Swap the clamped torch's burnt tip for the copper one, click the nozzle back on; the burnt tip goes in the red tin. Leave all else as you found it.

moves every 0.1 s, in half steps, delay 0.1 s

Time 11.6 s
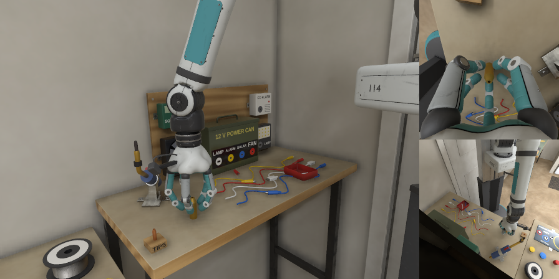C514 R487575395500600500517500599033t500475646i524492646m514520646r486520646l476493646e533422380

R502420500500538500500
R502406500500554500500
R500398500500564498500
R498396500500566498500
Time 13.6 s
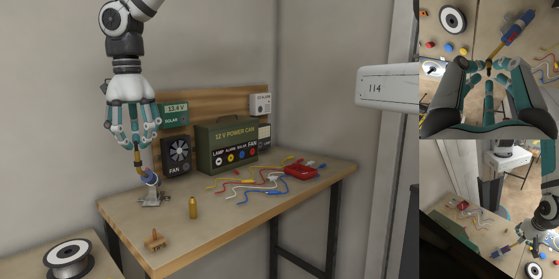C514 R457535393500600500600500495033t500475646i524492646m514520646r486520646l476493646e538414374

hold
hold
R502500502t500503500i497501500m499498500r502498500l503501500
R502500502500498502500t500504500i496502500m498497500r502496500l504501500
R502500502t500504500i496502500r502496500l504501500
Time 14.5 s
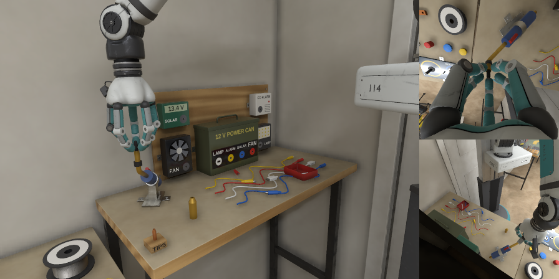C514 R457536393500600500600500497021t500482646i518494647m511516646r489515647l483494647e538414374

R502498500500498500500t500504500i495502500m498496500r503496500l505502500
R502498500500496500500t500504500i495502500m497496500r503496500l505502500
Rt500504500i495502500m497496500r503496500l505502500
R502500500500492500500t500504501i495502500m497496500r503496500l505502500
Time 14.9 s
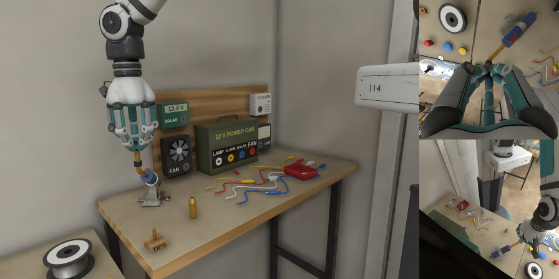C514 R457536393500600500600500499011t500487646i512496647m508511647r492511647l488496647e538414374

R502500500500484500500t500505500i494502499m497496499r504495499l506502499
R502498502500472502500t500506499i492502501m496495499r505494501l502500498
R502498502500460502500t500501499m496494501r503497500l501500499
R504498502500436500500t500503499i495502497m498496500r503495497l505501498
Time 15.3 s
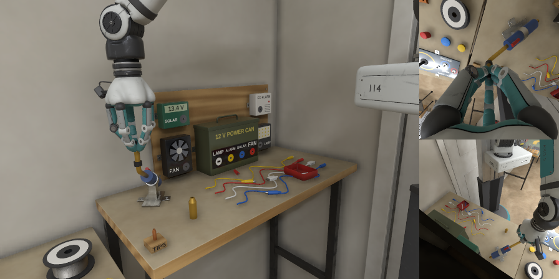C514 R457536393499600500598501520005t500490648i509497650m506508648r494509650l489496648e538414374

R502498500500412500500t500508495i488504490m495492493r508489490l513505493
R502500500500400500500t500514492i481506485m491487487r513484486l520508488
R502498500500398500500t500517489i476507482m488482483r516480482l524511483
R504496502500398500500t500516490i477505483m489482485l522511484
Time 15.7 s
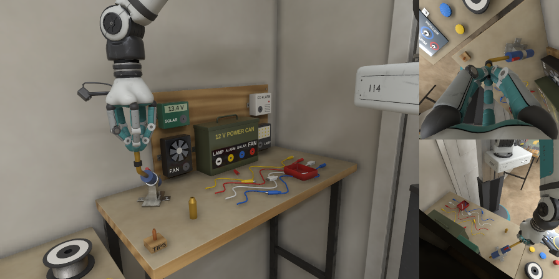C514 R456537393499600500569500573003t500491647i508499648m504508647r493507648l491495647e538414374

R504496502500398500500m491482485r517481482
R504496502500398500500i477502484m492481486r518482483l521512484
R504496502500398500500m493481487r519483483l522513484
R504496502500398500500
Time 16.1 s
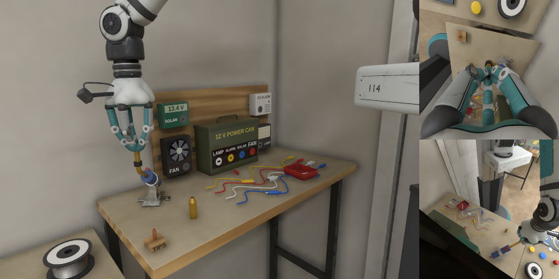C514 R456537393500600500499500600002t500491647i508499647m503508646r493506648l491495647e538414374

R504496502502398500500i476502484l521513484
R504496502502398500500
R502496502500398500500
R502496502500400500500
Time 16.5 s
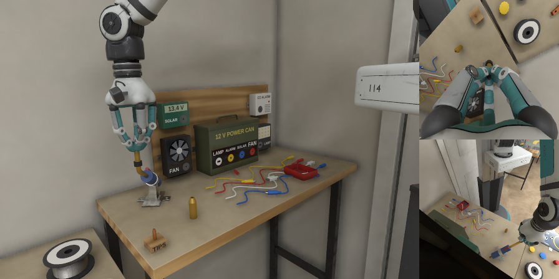C514 R457537393500600500429500571002t500491647i509498648m505508647r495507648l492497647e538414374

R502496502500400500500
R502496502500398500500i475505482m487483485r514480483l521509484
R502496502500398500500r512479483l521507485
R502496502500398502500
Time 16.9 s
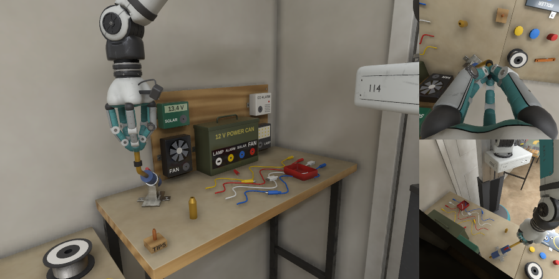C514 R457537393500600500400500502002t500491647i509496648m507507647r497508648l492499647e538414374

R502496502500398500500m486483485l521506486
R502496502500398500500
R502496502500398500500i475506482m486484485l521505485
R504496502500398502500
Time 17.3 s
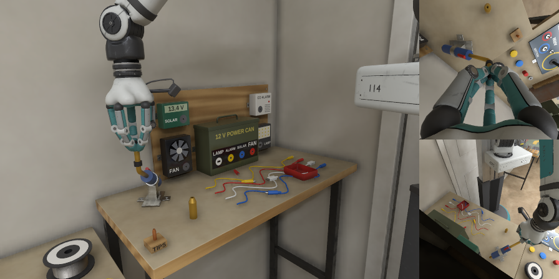C514 R456537393500600500434500425002t500491646i509496648m507507647r496508647l492499647e538414374

R504496502502398502500
R504496502502398500500t500515491i475507482m486484485r511479484l522505485
R504496502500398500500
R504496502500398500500
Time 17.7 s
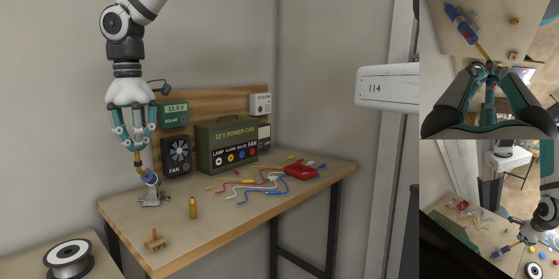C514 R456537393500600500495500400002t500491647i509496648m506507646r496508648l492498647e538414374

R504496502500398500500
R502496502502398500500l522504485
R502496502502398500500
R504496502500400500500m486484486r511478483
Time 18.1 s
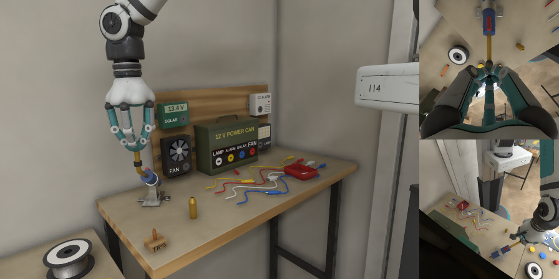C514 R456537393500600500566500425002t500491647i509497648m506507646r496508648l492498647e538414374

R502498502500426500500
R502498504500466500500
hold
hold
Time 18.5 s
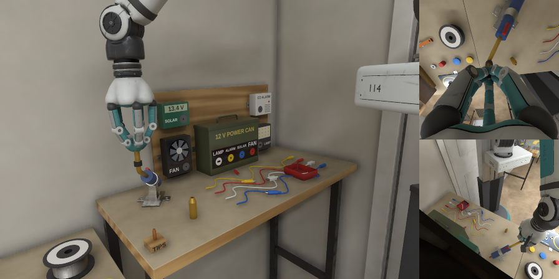C514 R457537393500600500592500460002t500491647i509497648m506507646r495507648l491498647e538414374

Rt500511494i482505488m490489491r508484489l516503490
R502496502500504500500t500503498i495502497m497497497r503495497l505501497
R502496502500512500500t500499500i501500500m501500500r500501500l499500500
R502498502500522500500m501500500
R502498502500530500500t500499500i501500500m500500499r500500499
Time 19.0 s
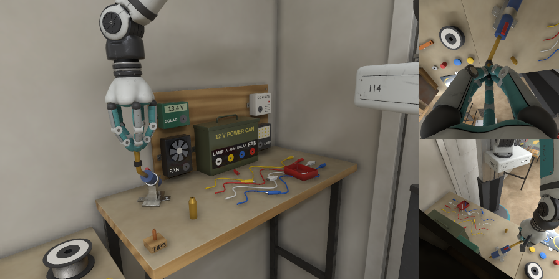C514 R457536393500600500589500455006t500490647i510496648m507509647r494509648l489497648e538414374

R502498502500540500500m500501499r500500499l500499499
R502498502500566500500t500497500i503499500m502503500r498501499l498498499
R502498500500590500500t500494500i506498499m504506500r496505499l494497499
R502498500500600500500t500496499m503504500r495504498l495497499
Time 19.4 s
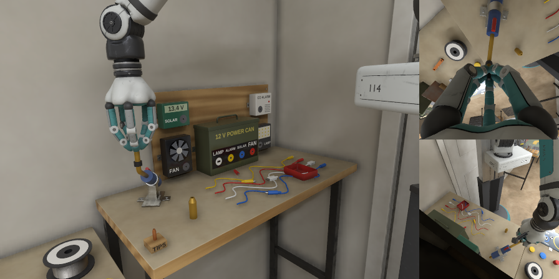C514 R457536394500600500563500423010t500487647i512496648m508510646r493511648l488497647e538414374

R504498500500600500500i503499499m501502500r497503499l497499500
R504498500500602500500r499500500
R502498500500602500500r501499500l501500500
R502500500500602500500r501499500
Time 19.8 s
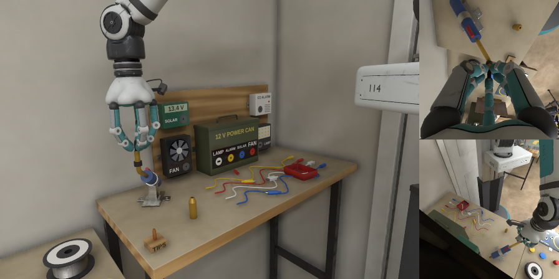C514 R457536393500600500492500400017t500484646i515495647m510513646r490514647l484495647e538414374

R502500500500602500500
R502498500500602500500
R502498500500602500500
R502498500500602500500
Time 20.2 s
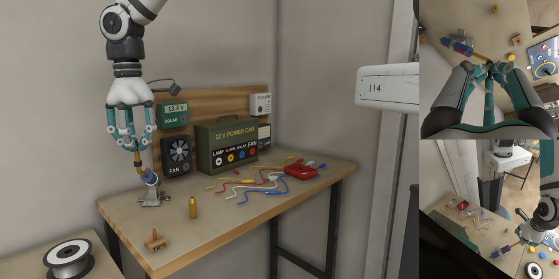C514 R457536393500600500425500434016t500484646i515495647m510513646r490513646l485495647e538414374

R502498500498602500500
R502498500498602502500
R502498502500602500500
R502498502500602500500
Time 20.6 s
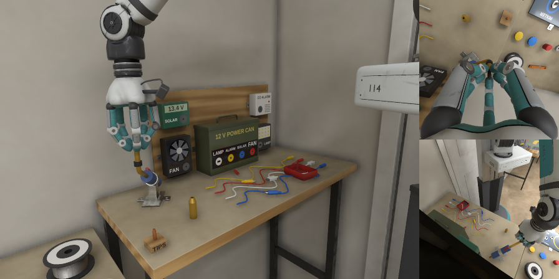C514 R457536393499600500400499505016t500484646i515495647m510513646r490513646l485495647e538414374

R502498500500602500500
R504498500500602500500
R502498500500602500500
R502498500500602500500
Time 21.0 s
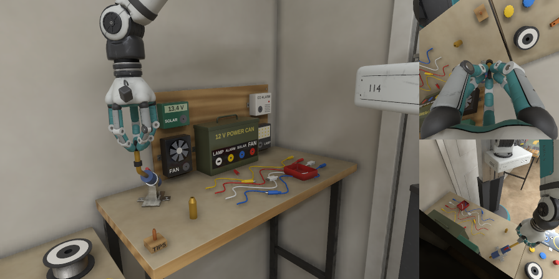C514 R457536393500600500440500580016t500484646i515495647m510513646r490513646l485495647e538414374

R502498500500600500500
R502498500500600500500
R502498500500602502500
R502498500500602502500
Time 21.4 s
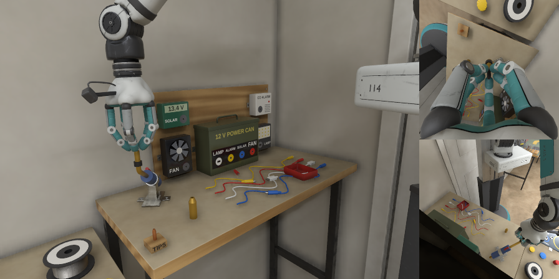C514 R457536393500600500502500600016t500484646i515495647m510513646r490513646l485495647e537414374

R502498500498602500500
R502498500498602500500
R502498502500602500500
R504498502500602500500
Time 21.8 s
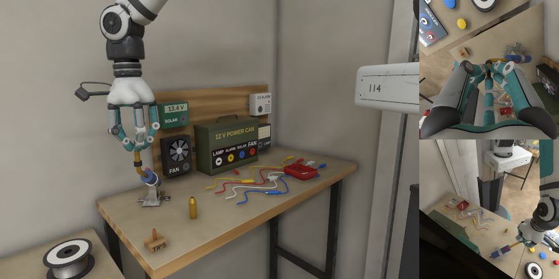C514 R457536393500600500571501570016t500484646i515495647m510513646r490513646l485495647e538414374

R504498500500602500500
R502498500500602500500
R502498500500576500500
R502498500500534500500
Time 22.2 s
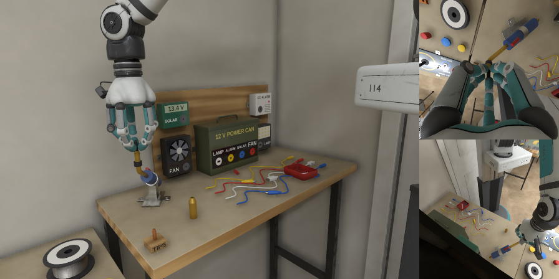C514 R457536393500600500600500503016t500484646i515495647m510513646r490513646l485495647e538414374

hold
hold
Ri499500500
R502496500t500503500i496501500m498497500r502497500l504502500
R502496500500498500500t500504500i495502500m497496500r503496500l505502500
